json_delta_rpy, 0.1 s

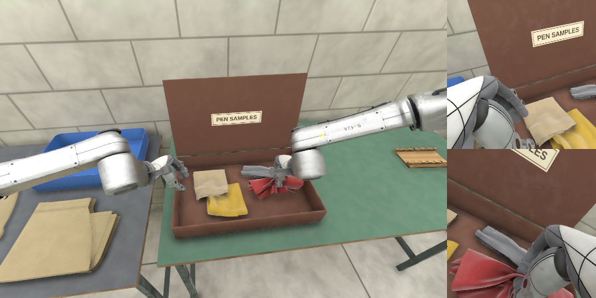R 571 -263 912, 1 9 -100, 99 -17 0, 0, tips 17 37 123, 20 53 123, 7 49 68, -11 46 60. L 540 74 994, 0 -44 -90, -100 0 0, 35, tips 14 -25 134, 25 -76 135, 7 -76 135, -11 -44 72. Base. Camera 135 -10 1509, 72 -9 -69, -12 -99 0

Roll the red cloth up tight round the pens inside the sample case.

{"right": {"position": {"x": 4.4, "y": -0.3, "z": 0.8}, "rotation": {"roll": 0.4, "pitch": 0.0, "yaw": 0.9}}}
